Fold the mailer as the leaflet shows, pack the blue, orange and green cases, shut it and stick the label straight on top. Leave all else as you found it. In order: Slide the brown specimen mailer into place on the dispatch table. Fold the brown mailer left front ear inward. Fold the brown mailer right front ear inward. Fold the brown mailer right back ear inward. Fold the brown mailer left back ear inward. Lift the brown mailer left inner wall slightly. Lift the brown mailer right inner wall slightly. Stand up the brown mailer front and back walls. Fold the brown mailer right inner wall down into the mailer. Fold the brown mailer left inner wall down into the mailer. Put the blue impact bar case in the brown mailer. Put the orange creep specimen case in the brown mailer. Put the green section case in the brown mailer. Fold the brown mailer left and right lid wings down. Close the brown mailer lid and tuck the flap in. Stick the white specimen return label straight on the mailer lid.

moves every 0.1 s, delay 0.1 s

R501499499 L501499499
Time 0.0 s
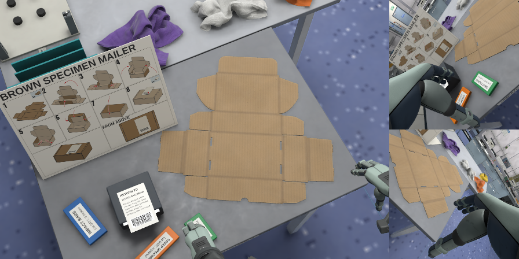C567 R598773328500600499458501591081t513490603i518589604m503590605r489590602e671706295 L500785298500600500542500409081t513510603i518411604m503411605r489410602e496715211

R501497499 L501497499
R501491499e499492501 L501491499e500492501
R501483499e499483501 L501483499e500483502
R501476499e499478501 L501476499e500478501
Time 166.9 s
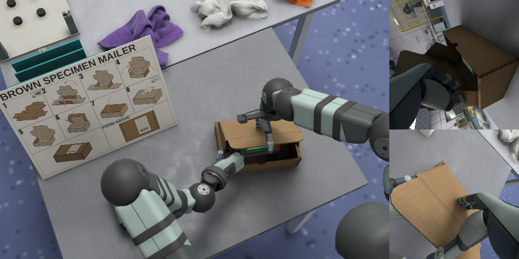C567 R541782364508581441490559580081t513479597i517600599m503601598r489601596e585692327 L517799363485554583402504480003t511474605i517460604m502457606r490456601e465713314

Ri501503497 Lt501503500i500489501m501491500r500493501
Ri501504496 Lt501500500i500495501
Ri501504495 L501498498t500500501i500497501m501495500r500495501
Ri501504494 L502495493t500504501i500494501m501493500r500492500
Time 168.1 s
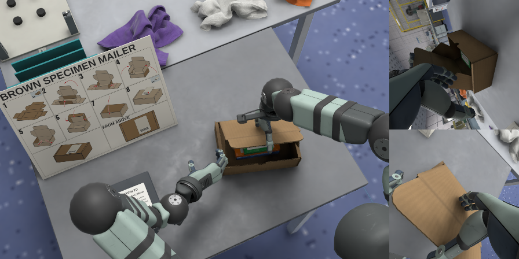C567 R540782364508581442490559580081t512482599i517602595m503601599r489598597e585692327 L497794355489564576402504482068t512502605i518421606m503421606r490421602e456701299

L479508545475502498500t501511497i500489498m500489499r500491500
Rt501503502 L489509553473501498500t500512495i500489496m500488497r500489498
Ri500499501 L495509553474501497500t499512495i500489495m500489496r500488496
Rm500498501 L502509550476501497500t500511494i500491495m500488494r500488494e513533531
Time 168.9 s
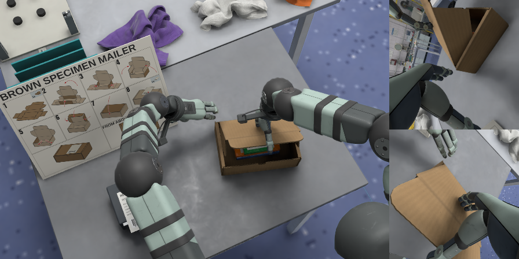C567 R541782364508581442490559580081t512482599i517602596m503599599r489597598e585692327 L496804390498598521401500486081t511522597i517405602m503399599r490400596e471715319

Rt501500500 L544511514485501498500i500496497e532545521
L549511508490501498500i500496497
L552511505i500497497
L547511501i501497497
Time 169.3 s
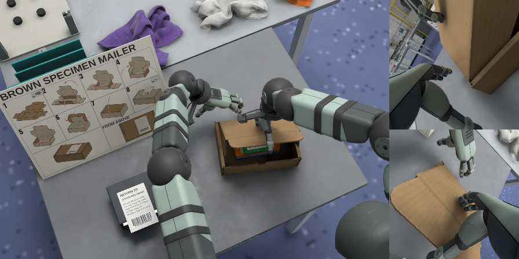C567 R541782364508581442490559580081t512481599i517602595m504599599r489597598e585692327 L516810395501600500401501488081t513522597i517403601m503399599r490400596e483733327

L532507494i501497497
L515504490i501497497
L505501492500500500500i500497497
L501500496i500497497
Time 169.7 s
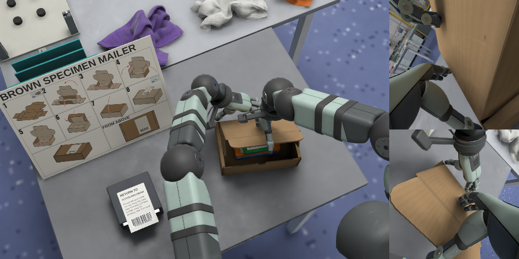C567 R541782364508581442490559580081t513481599i517602595m504599599r489597598e585692327 L528813393500600500401500488081t513522597i518403601m503399599r490400596e490733329

Rt500502501 Li500497497
Li500497497
R501501499501500500500 Li500497497
R501502501506500501500t500503501m500499501 L501499498i500497497
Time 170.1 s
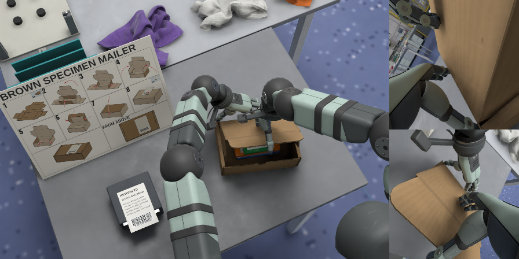C567 R541782364508581442490559580081t513481599i517602595m504599599r489597598e585692327 L528813393501600500401501488081t513522597i517403601m503399599r490400596e490733329

R500504502510500502500i500499501 L501499497i500497497
R501505500512500502500 L501499496i500497497
R501506499512501502500t500498499i500498502m500502499r500504497 L501499496i501496496
R501508499513501502500 L501499496i503495495
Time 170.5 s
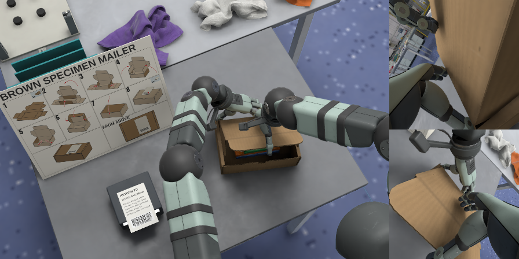C567 R541784365506588453489547587081t513480598i517602596m504599600r489597598e586690326 L528813393500600500401500487081t513522597i515403600m503399599r490400596e490732329

R501509499514500502500 L501500496i504494494
R501510501514500502500 L502500495500501500500i504493494
R501511502514500502500t499501500 Li505493495
R501510504513501502500 Li505493495
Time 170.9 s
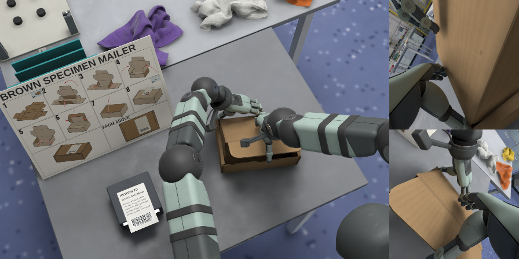C567 R541787364504595470487530595081t513477596i517600597m504601599r489601596e586687323 L527813392500600501401500486081t510520598i513403597m503399599r490400596e489732329

R501510506513501502500 Lt504502499i508491495
R501511505512500501500t498502501 L503499496t503497501i505494498m500502500
R500511504511500501500 L502499497t503492503i503500501m500503501
R500511506509500501500e492511506 L502498498t502486505i501505503m500505501
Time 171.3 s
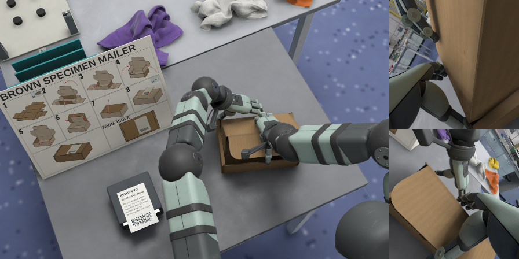C567 R541793366502599489487511599081t512478597i517600597m504601599r489601595e582689322 L527813392500600500401500487081t511518598i516398595m503400599r490400596e489731329

R500512509507500501500e498515513 L502499499t502486505i501506503
R499513512e501518517 L501500500t501491504
R499512512 Lt501497501i502501501
R500507507t500501501 Lt500501500m500499500
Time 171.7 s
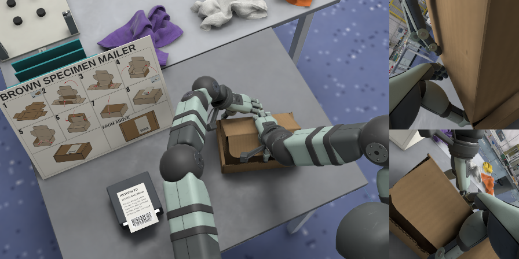C567 R540797370501600494487506599081t512478597i517600597m504601599r489601595e581693326 L528813393500600500401500487081t512506603i516403597m503404600r490400596e490732329

L500499498t500504498i502499500
Rt501501501 Lt500507498m500498500
Lt501509497i502499500m500498499
R499499502502500504500i501498502m500498502r500498502 Lt501509497i502498500m500497499
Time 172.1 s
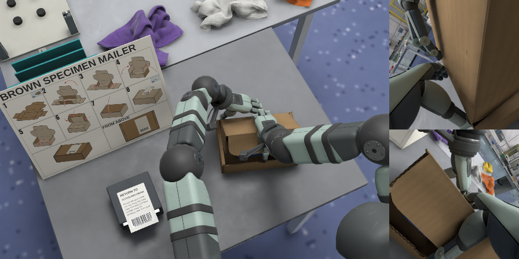C567 R540798371501600495487505599081t512479597i517600597m504601599r489601595e581695328 L528813393500600500401500487081t512511601i516402597m503402600r490400596e490733329

R495493507509501516500i501495503m500495503r500495503 Lt501507497
R493490509514501526500t501500499i500494503m500495503r500495503 Lt501506498i502498500
R492492505513498532500t501504502i500497501m500499500r500494503 Lt501504498
R492496499511496532500t501507503i500498501m500500499
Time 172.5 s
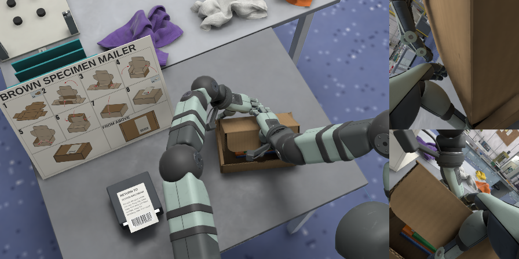C567 R536795374470595510488486598081t512478597i518595600m504596601r489596599e590696332 L527813393500600500401501487081t511518599i516400597m503400599r490400596e490733329

R495498497509496526500m500501499e531520521
R497498497509496518500e528523519 Lt501502499
R497498497509496516500t502505502e526526518 Li501499499
R498499498508496516500t503505502i500499500e518529516
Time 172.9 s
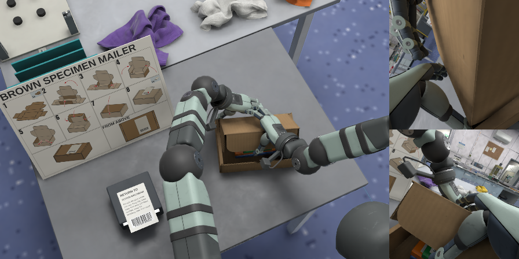C567 R533794374445582518488471595081t509482599i518595601m504597600r489593600e599701338 L528813393501600500401501487081t511519598i516399597m503400599r490400596e490733329

R499500499508496516500t503506502i500498500m500499500e507530514
R499500499509495515500t503507503e496534513
R498499499509495514500t504510504i500496502m500496502r500498501e492539512 Lt503500500i503500500
R498498499509495515500t504511504i500496502r500498502e495547513
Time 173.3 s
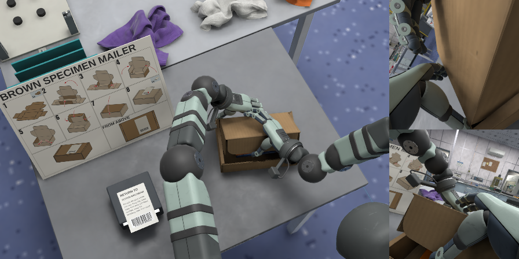C567 R532793372429566524489456589081t509484600i518592601m504596601r489593600e603715344 L528813393500600500401500487081t510519598i514400596m503400599r490400596e490733329

R498499499509494515500i500496502e502552512 Lt502499501i503500501
R499501498510493514500t502505502i500499501r500498501e509556508 Lt502498501i503501501
R500503495513493514500i500501500r500498501e523565506 Lm500501500e500502500
R501504495513494513500t501496499i500505498m500502500r500504498e532563501 Lt502499500i503500500
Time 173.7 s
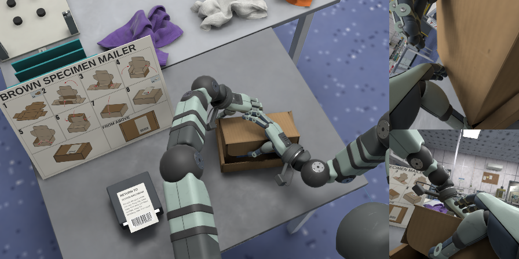C567 R531792371419553526490444582081t512487601i518589603m504593602r490591602e604729347 L528813393500600500401500487081t511519598i514400597m503400599r490400596e490733329

R503505496509494512500e528548497 Lt502500500m501500500
R502506497501493511500t500497499e521529496 Lt502501500
R501507498492493510500e521517496
R501510498483494508500e524509496
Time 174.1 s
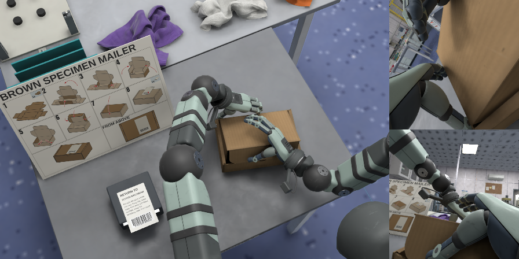C567 R532793368411540523492437578081t514482600i518594601m504595602r489595600e615748347 L527813394500600500401500486081t511519598i513400597m503401599r490400596e489733329

R502512496476494507500t499502500e521501497 Li505499500
R501510496478495506500 Lt501501499
R500505498489497504500t499502500
R500501499497498502500 Lt500502499i503499501m500499500
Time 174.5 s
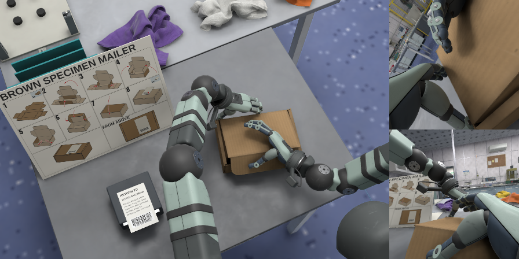C567 R532798366408538507491462592081t513483600i518594601m504595602r489595600e623748346 L527813394500600500401500486081t513519598i513400597m503400599r490400596e489733329

Lt500502499i504499501
Li505500501
Rt500501501 Li506501501
R499495500502499497500 L501500498500501500500
R499490500503499491500t499501501 L500500500500500500500i507500500
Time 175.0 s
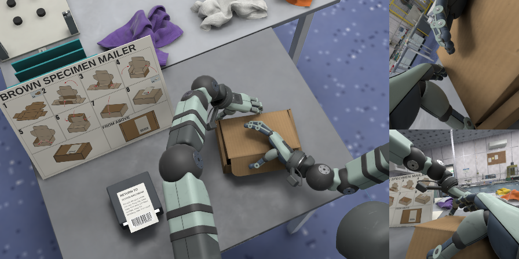C567 R532798366408538506491463592081t513484600i518594601m504595602r489595600e623748346 L528812393500600500401500486081t513521597i513400598m503400599r490400596e489732329

R498487500504500488500 Li507500500
R499486499505503488500t498502501 L500500498500500501500i507500500
R499487499505504489500t497503501
R500489499505504490500 Li504501500
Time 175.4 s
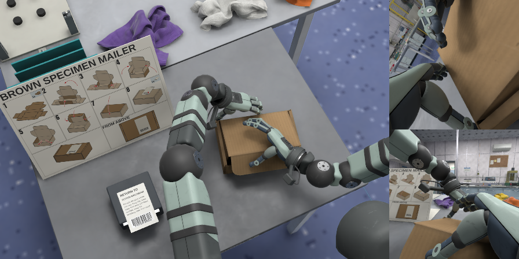C567 R532793366416553511487460591081t514483600i518594601m504595602r489595600e623735347 L528813394500600500401500485081t513521597i520399597m503400599r490400596e490733329

R500492500503503494500
Rt496504501 Li502501500
Li501501501
hold
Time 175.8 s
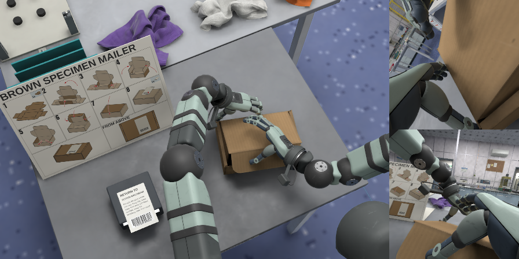C567 R532791367420558516487458590081t514483600i518594601m504595602r489595600e622732346 L528813394500600500401500485081t513521597i520400597m503400599r490400596e490733329

Li500501501
Rt496503500
R500498502502499500500 Li500501501
R499495505503499500500 Li500502501
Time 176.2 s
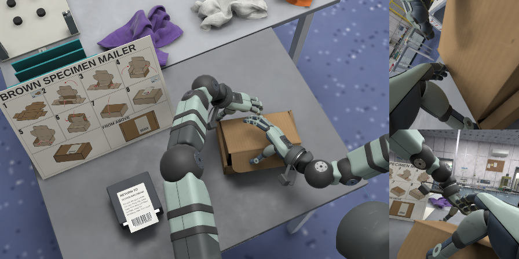C567 R532791367420558516487458590081t514484600i518594601m504595602r489595600e622732346 L528813394500600500401500485081t513521597i519399597m503400599r490400596e490733329

R499494507504500500500t495503500
R499495508505500501500 Li500502500
R499497508505499502500
R500499507505499502500t494502500
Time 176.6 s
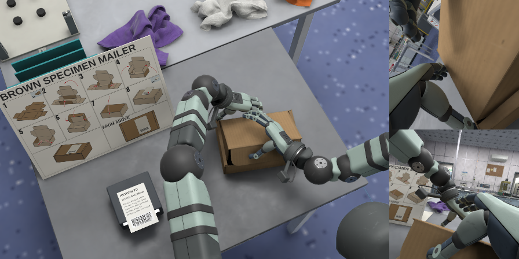C567 R531789370419556518487453587081t514486600i518594601m504595602r489595600e622731346 L528813394500600500401500485081t513521597i517400597m503400599r490400596e490733329

Rt494501501
R500500501
L500499498i502501501
hold
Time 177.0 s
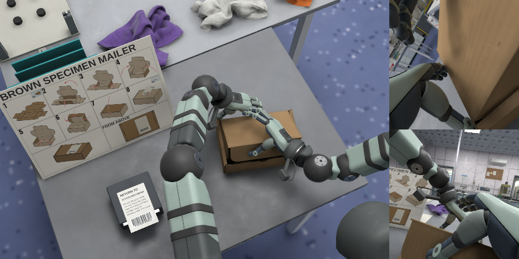C567 R531789371419555520487450586081t514483600i518594601m504595602r489595600e621733347 L528813394500600500401500485081t513521597i517400597m503400599r490400596e490733329

R500501500501499500500t493503500
R500505499501498503500
R501509498502497505500t493504500
R501510497503496506500 Li503501502
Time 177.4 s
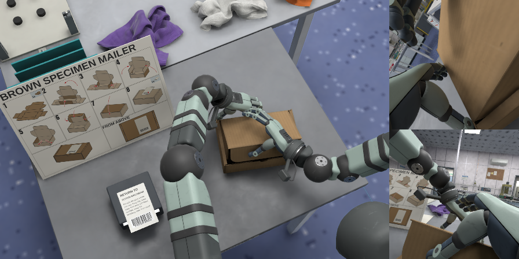C567 R531790371417552518487450586081t513484600i518594601m504595602r489595600e621734347 L528813394500600500401500485081t513521597i517400597m503400599r490400596e490733329

R501510496504496507500
R501510495504495507500
R502510495503495507500
R501506498502497505500
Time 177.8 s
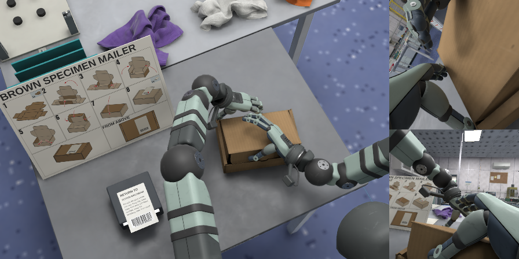C567 R531794369411544515487445583081t511485600i518594601m504595602r489595600e621744347 L528812394500600500401500485081t513521597i516399598m503400599r490400596e490733329

Li504503501
R500500500t498501501
Li505502500
R500500501500498502500t499502501
R501502501496495506500t500502501 Li505501500
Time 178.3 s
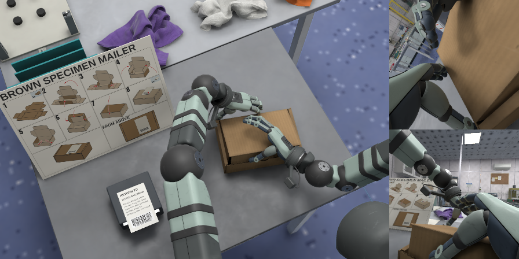C567 R532795369410542514487444582081t509484600i518594601m504595602r489595600e621747346 L528813394500600500401500485081t513521597i516401598m503400599r490400596e490733329

R501505502491492509500t501502501
R501507502488493507500t502502501 Li506499500
R500506501487496503500
R500506498486498500500t502502500 Li507497499
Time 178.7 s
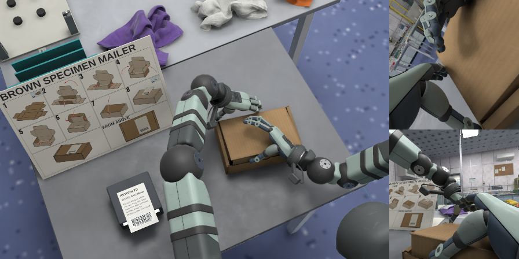C567 R532796369407536504486453587081t510485601i518594601m504595602r489595600e622747346 L527813395500600500401500484081t513521597i516403598m503400599r490400596e490733329

R500506496485499497500t502502500 Li506499500
R500506494484501493500 L501500497501501500500i505499500
R500504493485502490500t502501500
R500502495491501493500t501499500
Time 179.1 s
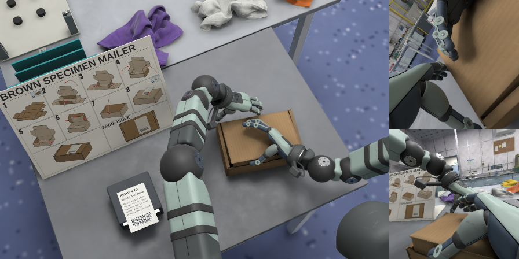C567 R532799367409541496484475596081t512486601i518594601m504595602r489595600e623740346 L528813394500600500401500485081t513521597i522400598m503400599r490400596e490733329

R500500497497500497500t500498500 Li499500500
Li496500500
Li497501500
Li496501500
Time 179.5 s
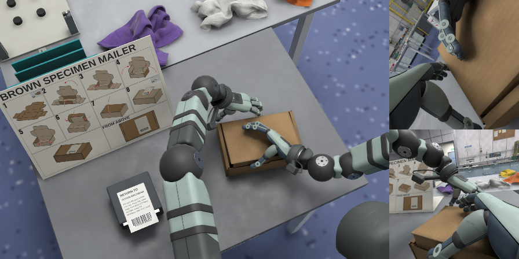C567 R532800366412547493484484597081t513485601i518594601m504595602r489595600e623735347 L528813394500600500401500485081t513521597i522399598m503400599r490400596e490733329

hold
R499499498
hold
hold
hold
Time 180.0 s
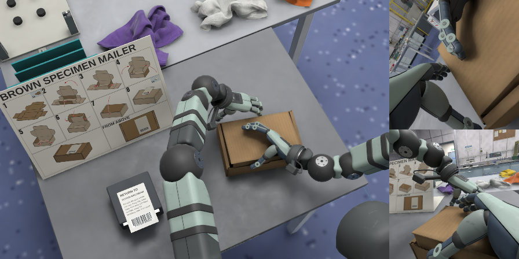C567 R532800366412547493484484597081t512484601i518594601m504595602r489595600e623735347 L528813394500600500401500485081t513521597i518400598m503400599r490400596e490733329

R496497500493500490500t500504502i500499501m500497502r500495502
R493494502486501479500t500508503i500496503m500493503r500491502e476436494
R493492503487501472500t500511504i500493504m500490503r500488502e463427487
R493495504491500467500t500511502i500490503m500489501r500488501
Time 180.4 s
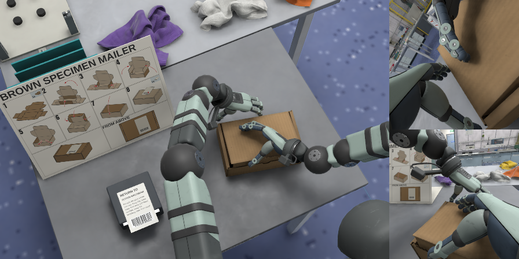C567 R530799366422561486482500598081t513489603i518593603m504591604r490591601e618722346 L528813394500600500401500485081t513521597i518400598m503400599r490400596e490733329

R494500506496499463500t500504501i500492502m500501500r499495501 L499499498
R494503506502498462500t500505501i500495501m500499500r498496501
R494506504506498463500t500517503i500491503m500496501r498498501
R494507503509498464500t501532501i499483503m500489501e436498474
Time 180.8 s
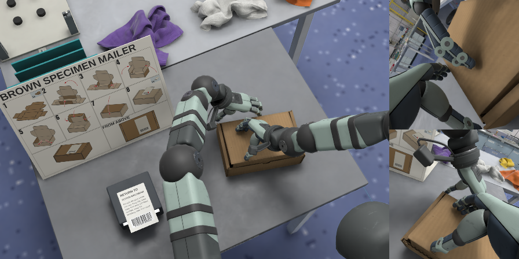C567 R529800369464592483483512598076t513496605i518583605m504586605r491583602e595700336 L527813394500600500401500485081t513521597i518400598m503400599r490400596e490733329

R495507501511498471500t501536498i499479501m500486500r499498500e451511483
R498507499512499482500t501528496i499483499e470515492
R501508499513500493500t501517494i500490497m500492499e483516499
R502512498513500499500t500499498i500500498m500499499e489518504
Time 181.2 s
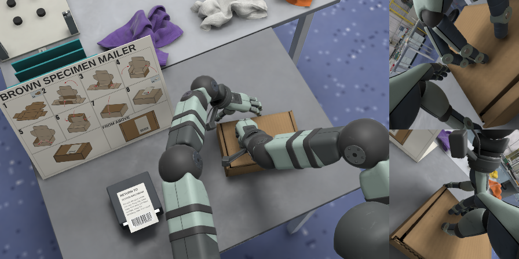C567 R528803370499600498484502599023t514532604i517562607m504572605r490581602e575701328 L527813394500600500401500485081t513521597i518400598m503400599r490400596e490733329

R502511497510500501500t499485502i500507500m500503500e494516506
Rt499483502i501500499m500490500r500481500e498511505
Rt499481502i501502499m500493500r500485500
R502505498499499500500t498475502i501503499m500497500r500490500
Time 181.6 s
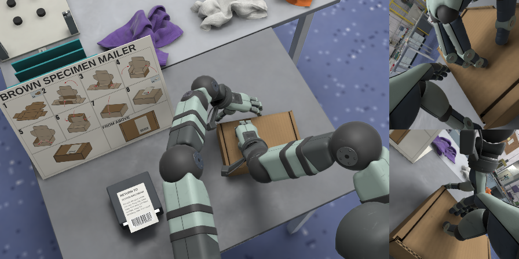C567 R528805370499599510484490598022t514529602i518563606m504565605r490568602e572706329 L527813394500600500401500485081t513521597i518400598m503400599r490400596e490733329

Rt498468501i500509500m500506500r500503500
Rt499465499i500511500m500510500r500508500
R501500500500500500500t499462497i500511500m500511500r500511500
R501501499t499465494i500510500m500510500r500510500
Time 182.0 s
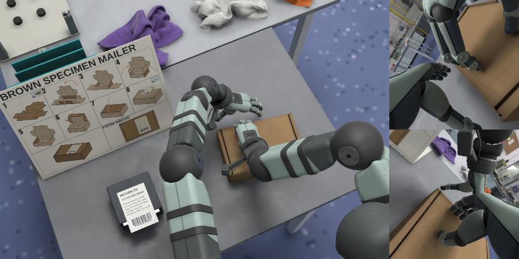C567 R528804371498599510484490598052t513508604i518572605m504572605r490572602e572705329 L527813394500600501401500485081t513521597i518400598m503400599r490400596e490733329

Rt500476493r500507500
Rt500502501
Rt500513504
Rt500517506
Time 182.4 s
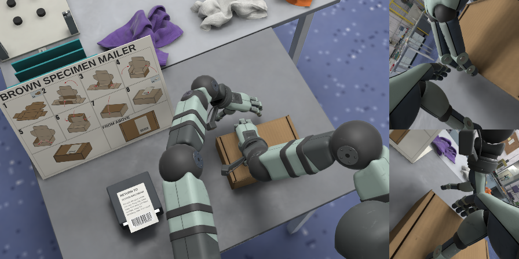C567 R528804371499599510484490598081t513482600i518580606m504580605r490581602e572705329 L527813394500600500401500485081t513521597i518400598m503400599r490400596e490733329

Rt500514503
Rt500512502
Rt500511501
hold
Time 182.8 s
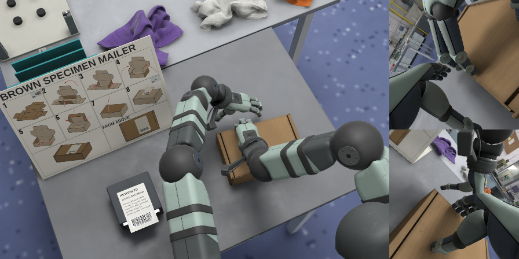C567 R528804370499600510484490598071t513496604i518580606m504580605r490581602e572705329 L527813394500600500401500485081t513521597i518400598m503400599r490400596e490733329

Rt499506501
hold
R501499500 L497497498501498500500t500498501i500501501m500502501r500503502
R501490500e507498503 L483485495505492498500t500495503i500504503m500505503r500506504
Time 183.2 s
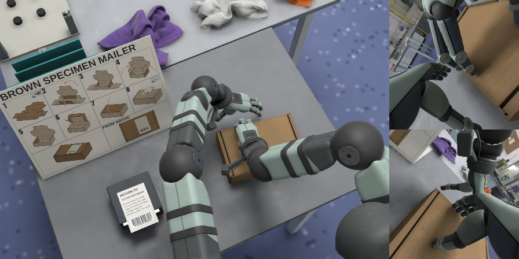C567 R528804370499600509484490598068t513500605i518580606m504580605r490581602e572705329 L527813394500600501401500485081t513521597i518400598m503400599r490400596e490733329

R504480499i500499500m500498500r500498500e515493505 L470471492509486496500t500492505i500508505m500509505r500509505
R515475496501499500500t500503500i500495500m500495500r500495500e523484504 L470459486511484496500t500490506i500510506m500511506r500511504
R526476495501496500500t500506500i500492500m500491500r500492500 L475456480511483496500i500511505m500511504r500511503
R534480499502487499500t500509500i500490500m500489500r500490500 L478462473511483495500t500493503i500512503m500511502r500511501
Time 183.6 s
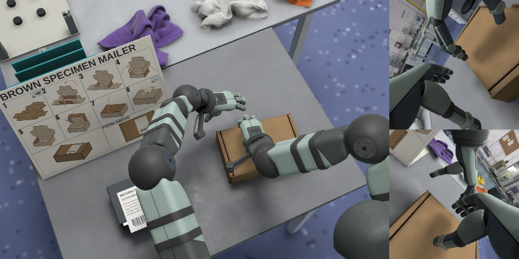C567 R533795370498599511481489598058t513505605i518576606m504576605r490576602e581698330 L514797390504599516408510463081t513511603i518410604m503411605r490412602e473711318

R538485504504479499500i500490500m500490500r500490500 L477472466510483495500t500493502i500511502m500511501r500510501
R537490509504476499500t500507500i500496500m500498500r500495500 L477483460510483496500t500491501i500509500m500511500r500510500
R537493513504475498500t500497500i500501500m500499500r500499500 L479491459509485496500t500489501i500508500m500511500r500510500
R537494514504474498500t500499500i500499500m500498500r500498500 L488497473505491498500t500491500i500509500m500511500r500511500
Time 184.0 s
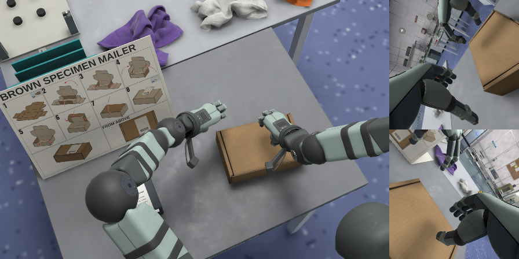C567 R547790372496599515454485588043t513513605i518568606m504568605r490568602e599693332 L505789377505595531419522445070t512504605i518422605m503423606r490423602e461701304

R537495514504475498500t500502499i500498500m500499500e571512502 Li500510500m500511500r500511500
R538495515504474499500t501517497i499489499m500495499e565514497 L502500499500500500500t500495499i500511500m500512500r500512500
R538496515505474499500t500499500i500499500m500499500e555515493 Lt500493500i500512500m500511500r500511500
R536494514505474499500t500499500i500499500e545514491 Lt500490500i500510500m500506500r500505500
